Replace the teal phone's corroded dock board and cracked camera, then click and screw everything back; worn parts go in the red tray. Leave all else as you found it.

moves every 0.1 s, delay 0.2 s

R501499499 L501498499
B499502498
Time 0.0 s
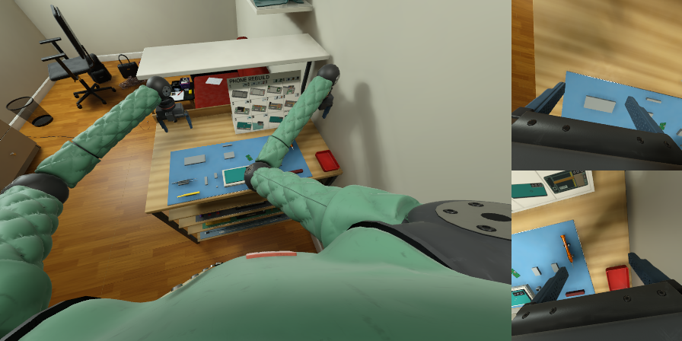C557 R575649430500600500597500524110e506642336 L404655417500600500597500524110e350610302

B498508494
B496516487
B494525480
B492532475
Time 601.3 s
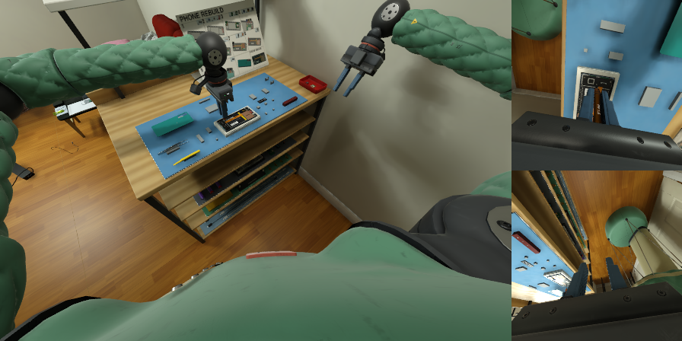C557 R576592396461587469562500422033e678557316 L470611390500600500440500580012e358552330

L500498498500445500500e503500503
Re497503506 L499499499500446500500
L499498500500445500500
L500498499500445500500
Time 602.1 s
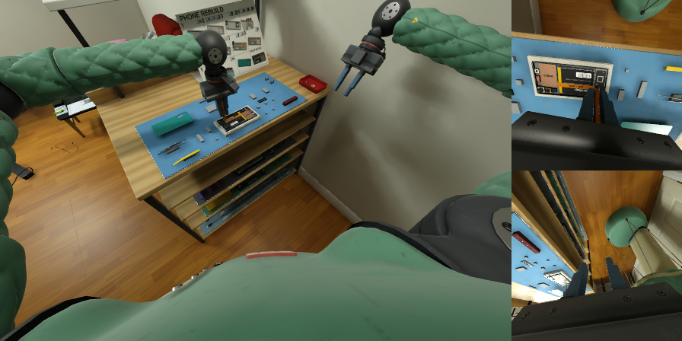C557 R576592396461587469562500422033e678556316 L470610390500600500420500440012e358552330

L500499499500445500500e504505503
L499499499500446500500
L499499498500445500500e504501503
L499499498500444500500
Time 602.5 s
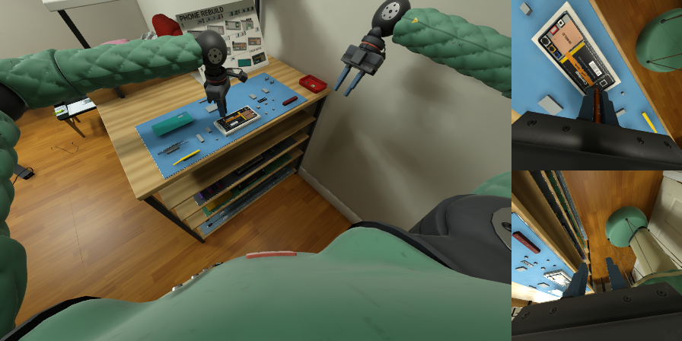C557 R576592396461587469562500422033e678556316 L470610390500600500491500400012e358553330

L500498499500445500500
L500498499500445500500e504504503
L499499499500445500500
L499498499501446499500
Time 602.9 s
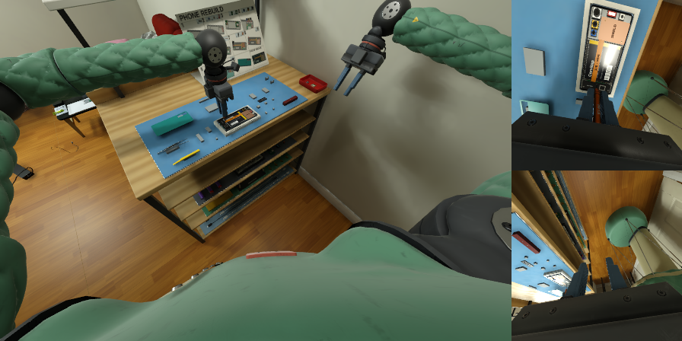C557 R576592396461587469562500422033e678556316 L470610390500600500567500426012e358553330

L499499499501446499500e503503502
L500499499500445500500
L500498499500445500500
L499499498500444500500e503506502
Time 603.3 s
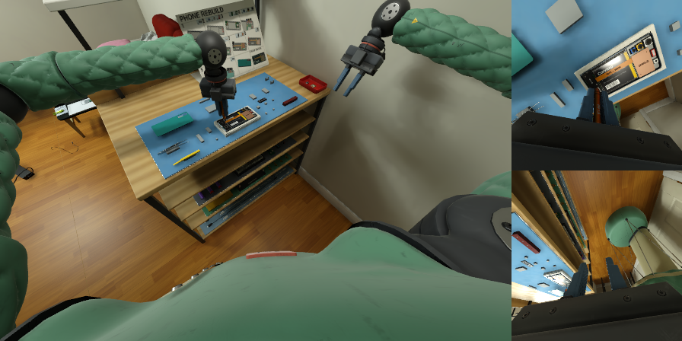C557 R576592396461587469562500422033e678556316 L469611390500600501600500500012e358554330

Re497506505 L499498499500445500500
L499498499500444500500e504503503
L499499499501445500500
L499497499501446500500e503503502
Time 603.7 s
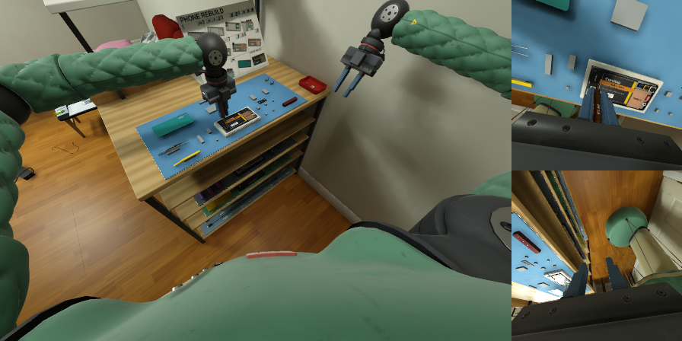C557 R576593396461587469562500422033e678557316 L470611390500600500568500574012e358556330

L499499498500448499500
L499499498500463499500e503504502
L499500499500481500500
L500498499
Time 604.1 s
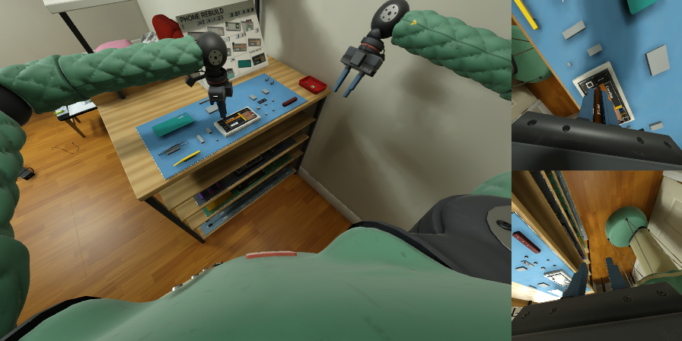C557 R576593396461587469562500422033e678557316 L469611390500600500494500600012e358557330

L500498499500498500500
hold
hold
L499501499500501500500
